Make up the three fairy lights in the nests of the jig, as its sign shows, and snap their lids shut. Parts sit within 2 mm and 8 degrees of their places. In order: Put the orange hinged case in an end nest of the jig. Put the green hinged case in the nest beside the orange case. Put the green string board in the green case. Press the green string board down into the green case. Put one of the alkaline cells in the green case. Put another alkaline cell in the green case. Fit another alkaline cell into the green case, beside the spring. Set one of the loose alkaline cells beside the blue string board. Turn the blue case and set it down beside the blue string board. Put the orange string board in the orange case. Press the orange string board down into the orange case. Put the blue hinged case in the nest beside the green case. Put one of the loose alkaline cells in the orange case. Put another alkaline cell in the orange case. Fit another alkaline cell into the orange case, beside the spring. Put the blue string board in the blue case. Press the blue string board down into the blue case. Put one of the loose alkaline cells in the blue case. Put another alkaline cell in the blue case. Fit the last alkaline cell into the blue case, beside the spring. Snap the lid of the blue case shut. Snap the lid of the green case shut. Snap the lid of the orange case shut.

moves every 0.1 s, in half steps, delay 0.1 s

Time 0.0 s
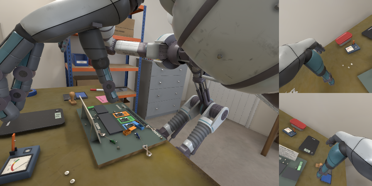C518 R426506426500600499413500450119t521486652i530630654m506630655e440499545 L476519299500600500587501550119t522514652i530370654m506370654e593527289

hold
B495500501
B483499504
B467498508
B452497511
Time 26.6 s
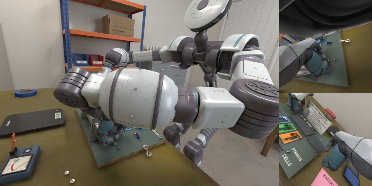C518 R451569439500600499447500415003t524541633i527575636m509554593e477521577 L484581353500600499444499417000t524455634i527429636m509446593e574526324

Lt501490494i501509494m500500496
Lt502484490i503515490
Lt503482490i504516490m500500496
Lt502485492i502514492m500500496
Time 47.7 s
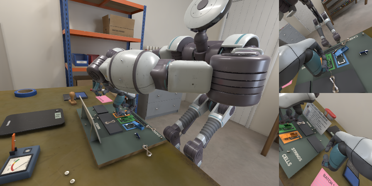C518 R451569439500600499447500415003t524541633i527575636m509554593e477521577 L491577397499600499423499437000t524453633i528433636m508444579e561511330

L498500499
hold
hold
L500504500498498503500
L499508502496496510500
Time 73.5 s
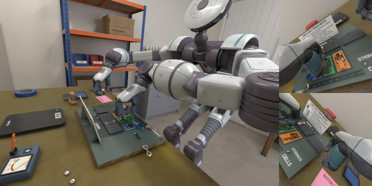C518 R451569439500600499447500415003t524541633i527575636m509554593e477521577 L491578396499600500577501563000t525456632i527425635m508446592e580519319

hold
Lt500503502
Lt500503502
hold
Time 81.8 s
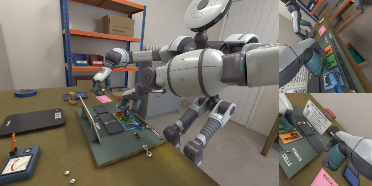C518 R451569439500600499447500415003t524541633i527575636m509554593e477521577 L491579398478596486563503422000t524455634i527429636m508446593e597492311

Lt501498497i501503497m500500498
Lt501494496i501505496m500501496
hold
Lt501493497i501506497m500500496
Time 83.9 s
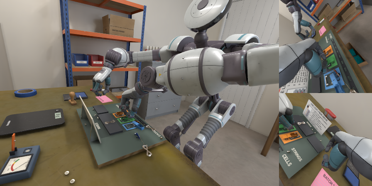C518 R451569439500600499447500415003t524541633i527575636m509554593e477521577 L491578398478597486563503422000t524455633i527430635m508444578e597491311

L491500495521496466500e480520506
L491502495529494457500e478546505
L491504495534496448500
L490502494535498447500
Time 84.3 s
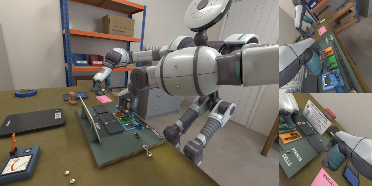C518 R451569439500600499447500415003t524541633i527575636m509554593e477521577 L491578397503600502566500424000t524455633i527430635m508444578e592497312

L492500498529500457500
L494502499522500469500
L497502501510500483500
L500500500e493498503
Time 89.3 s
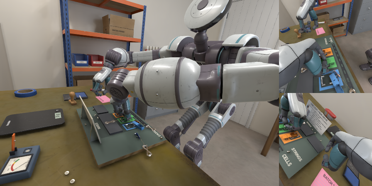C518 R451569439500600499447500415003t524541633i527575636m509554593e477521577 L491580397529594518562496422000t524455633i527430636m509445593e586505315

Lt501499499i501502498m500500499
Lt501496498i501504497m500501496
Lt501493497i501506497
Lm500500496
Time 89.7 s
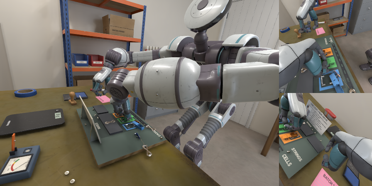C518 R451569439500600499447500415003t524541633i527575636m509554593e477521577 L491580397529594518562496422000t524456633i527431635m509446590e586505315

Li501507497m500500496
Lt501493497m500500496
Lm500500496
Lm500500496
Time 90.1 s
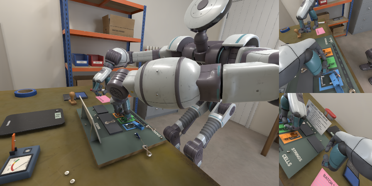C518 R451569439500600499447500415003t524541633i527575636m509554593e477521577 L491580398529594518562496422000t524456633i527431635m509446585e586505315

hold
Lm500500496
hold
L500496500
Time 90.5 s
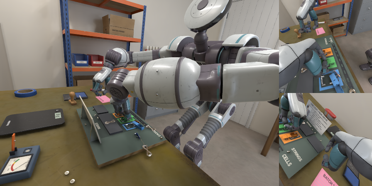C518 R451569439500600499447500415003t524541633i527575636m509554593e477521577 L491580398529594518562496422000t524456633i527431635m509446580e586505315

L500494500499500502500m500499498
L502492501495500509500
L503494502488500519500e520474491
L507494504478500536500
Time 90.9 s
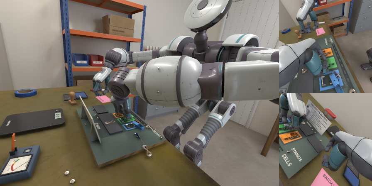C518 R451569439500600499447500415003t524541633i527575636m509554593e477521577 L491579398523596514562497422000t524456634i527431636m509445579e588502314

L509496505471500548500
L509496505473500544500
L507496504480500532500e523468493
L503498502490500517500e511482497
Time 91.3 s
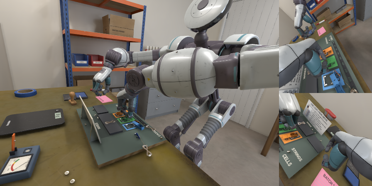C518 R451569439500600499447500415003t524541633i527575636m509554593e477521577 L491578398495600496563500422000t524456634i527431636m509445579e594495311

hold
hold
hold
L502500501492504514500
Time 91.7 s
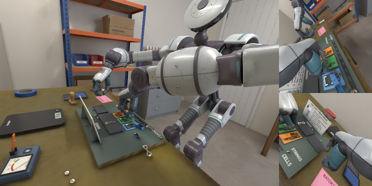C518 R451569439500600499447500415003t524541633i527575636m509554593e477521577 L491578398492600495563501422000t524456634i527431636m509445579e595494311

L505502503481508531500
L510502506475510541500
L510502506474510545500e543562487
L507502504474506543500e546586486
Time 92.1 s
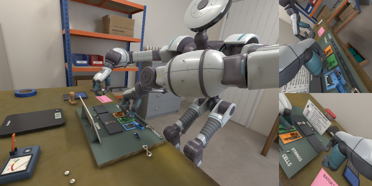C518 R451569439500600499447500415003t524541633i527575636m509554593e477521577 L491578398467593481557504418000t524456634i527431636m509445579e601498309

L506504501475502541500e540584492
L502502501482500529500
hold
hold
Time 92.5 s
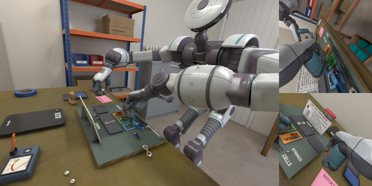C518 R451569439500600499447500415003t524541633i527575636m509554593e477521577 L491578398450582471556505417000t524456633i527431636m509445579e606510308

L500500500
hold
L501500498503500495500
L499500497506500490500
L498498499508500486500
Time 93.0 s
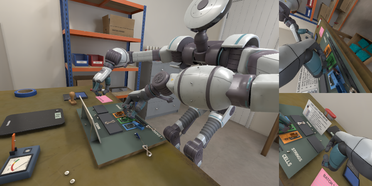C518 R451569439500600499447500415003t524541633i527575636m509554593e477521577 L491578398452583472556505417000t524456633i527431636m509445579e605508308

L498498499509500485500
L497500498506500490500
hold
L500502500500500500500
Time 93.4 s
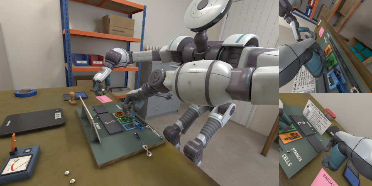C518 R451569439500600499447500415003t524541633i527575636m509554593e477521577 L491578398458588476556504417000t524456633i527431636m509445579e604504309

L498500499499500502500
L500502500496500507500
L502504501494500510500
L503506502493500512500
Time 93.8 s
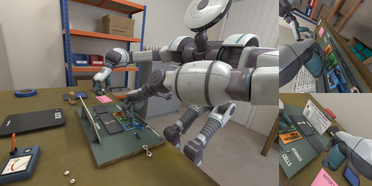C518 R451569439500600499447500415003t524541633i527575636m509554593e477521577 L491578397456586475556504417000t524456633i527431636m509445579e605507309

L503502502493500512500
L502502501495500509500
L500502500497500505500
hold
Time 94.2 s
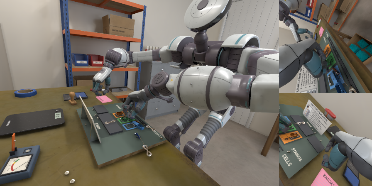C518 R451569439500600499447500415003t524541633i527575636m509554593e477521577 L491578398450582471556505417000t524456633i527431636m509445579e606511309

hold
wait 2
L500502500499500502500
hold
L500502500499500502500
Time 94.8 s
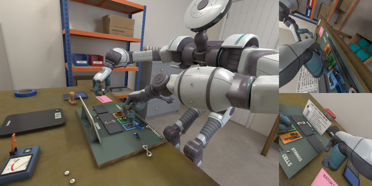C518 R451569439500600499447500415003t524541633i527575636m509554593e477521577 L491578398449581471556505417000t524456634i527431635m509445579e606511309

L498502499
hold
hold
hold
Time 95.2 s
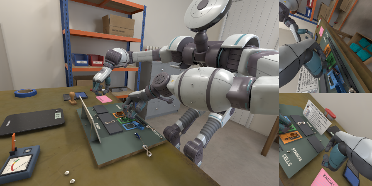C518 R451569439500600499447500415003t524541633i527575636m509554593e477521577 L491578398449581470556505417000t524456634i527431635m509445579e606511309

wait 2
L500500500
L500500500501500498500
L498498499
L498498499501500498500
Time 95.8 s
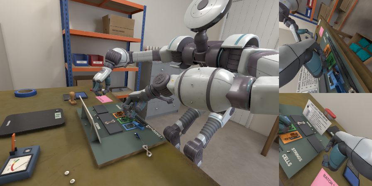C518 R451569439500600499447500415003t524541633i527575636m509554593e477521577 L491578398449581471556505417000t524456634i527431635m509445579e606511309

hold
L500500500
L500502500
hold
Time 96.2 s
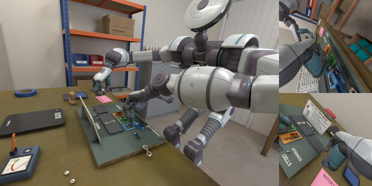C518 R451569439500600499447500415003t524541633i527575636m509554593e477521577 L491578397450581471556505417000t524456634i527431635m509445579e606511309

hold
hold
L500500500499500502500
L500500500498500503500t501494497i501505498
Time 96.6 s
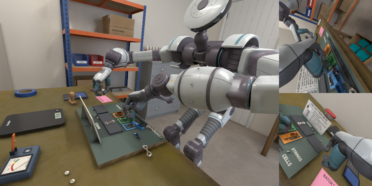C518 R451569439500600499447500415003t524541633i527575636m509554593e477521577 L491578398450581471556505417000t524456634i527431635m509445579e606511309

Lt500498499i500502499
Lt500501500i500499500
hold
Lt500502500i500498500
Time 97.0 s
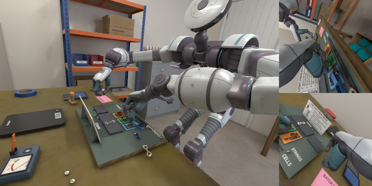C518 R451569439500600499447500415003t524541633i527575636m509554593e477521577 L491578398449580470556505417000t524456633i527431635m509445579e607512309

Lt500502500
Lt500504500i499496500
Lt500504500i499494500m500501505
Lt500502500m500502509
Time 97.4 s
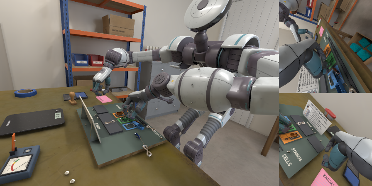C518 R451569439500600499447500415003t524541633i527575636m509554593e477521577 L491578397449580470556505417002t524459634i527428635m509445579e607512308

Lm500501511
hold
Lm500499505
hold
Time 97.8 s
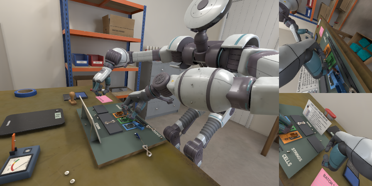C518 R451569439500600499447500415003t524541633i527575636m509554593e477521577 L491578397449580470556505417005t524461634i526424636m509446590e607512309

L500494500501500498500m500499502
L498488499504500493500e491470499
L497486498511498479500m500500501
L493488496519498465500
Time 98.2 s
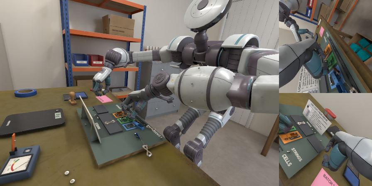C518 R451569439500600499447500415003t524541633i527575636m509554593e477521577 L491577397451583472556505417005t524461634i526424636m509445592e605506308

L491490495524498456500
L490490494523500458500
L491492495519500465500
L494494499513500480500
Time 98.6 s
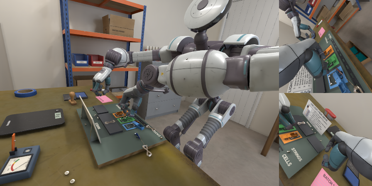C518 R451569439500600499447500415003t524541633i527575636m509554593e477521577 L490575397476596485557502418005t524461634i526424636m509446593e598493310

hold
hold
hold
L505504491507496488500
